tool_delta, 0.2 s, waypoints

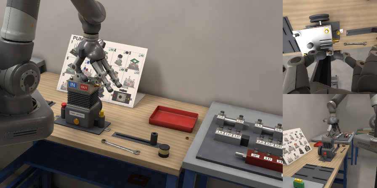R -159 599 1502, -1 100 0, 87 0 -50, 19, tips 0 -22 158, 30 125 157, 0 20 160, -30 124 158. Base. Camera 1596, 4 39 92, 100 -9 0

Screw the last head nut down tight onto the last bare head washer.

R500500499500500500499t500501500i500498501m500500500r500501500 B500500500
